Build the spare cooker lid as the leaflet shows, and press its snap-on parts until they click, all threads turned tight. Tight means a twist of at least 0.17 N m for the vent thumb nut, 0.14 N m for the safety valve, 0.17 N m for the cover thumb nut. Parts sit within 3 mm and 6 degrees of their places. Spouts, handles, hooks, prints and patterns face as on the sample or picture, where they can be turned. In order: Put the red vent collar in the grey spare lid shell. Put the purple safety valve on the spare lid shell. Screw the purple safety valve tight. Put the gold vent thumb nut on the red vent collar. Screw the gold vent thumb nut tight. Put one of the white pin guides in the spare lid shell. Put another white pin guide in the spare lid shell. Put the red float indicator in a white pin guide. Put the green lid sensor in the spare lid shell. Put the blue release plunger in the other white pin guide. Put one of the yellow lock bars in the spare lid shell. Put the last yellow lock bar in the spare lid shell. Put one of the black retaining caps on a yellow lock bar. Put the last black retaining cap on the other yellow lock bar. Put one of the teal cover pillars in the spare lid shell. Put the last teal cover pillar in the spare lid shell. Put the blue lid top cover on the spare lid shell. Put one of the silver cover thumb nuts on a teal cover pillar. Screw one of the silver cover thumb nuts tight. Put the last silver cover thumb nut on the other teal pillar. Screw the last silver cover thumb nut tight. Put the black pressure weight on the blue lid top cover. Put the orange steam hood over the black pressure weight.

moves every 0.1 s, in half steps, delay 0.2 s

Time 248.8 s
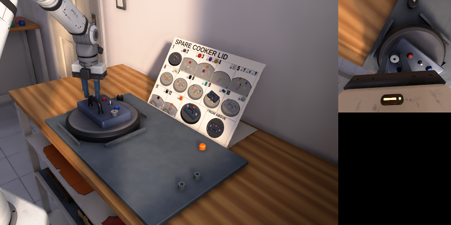C529 R435618486500600500600500507031e421508409

R500500500502388499500
R500500500502388499500
R500498500502388499500
R500500500500388500500
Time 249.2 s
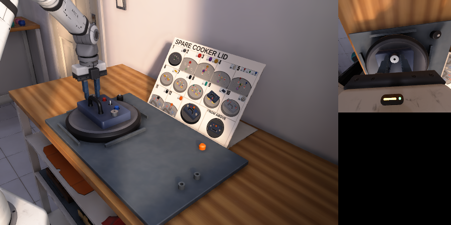C529 R435618486500600500561500580031e421508409

R500500500500390500500
R500500500500390500500
R500498500502388499500
R500500500502396499469
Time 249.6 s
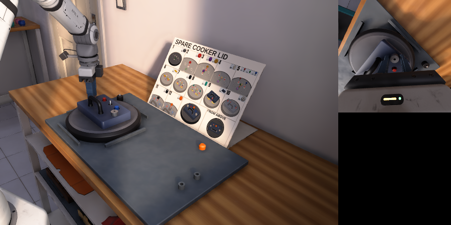C529 R435618486500600500482500598031e421509409

R500500500500434500500
hold
hold
hold
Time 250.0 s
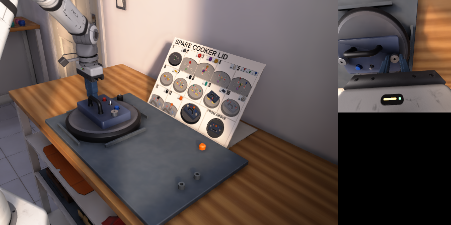C529 R435618486500600500429500570024e420509409

hold
R499498498500546500500
R499500498500594500500
R500500500500610500500
R500498500500610500500
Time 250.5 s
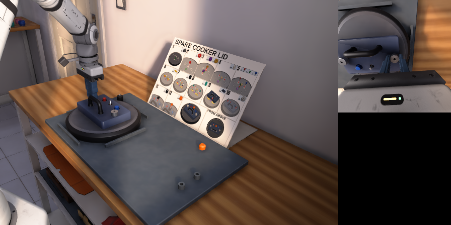C529 R435618486500600500447500585023e420508409

R500498500500612500500
R500500500500612500500
R500500500500612500500
R500500500498612501500
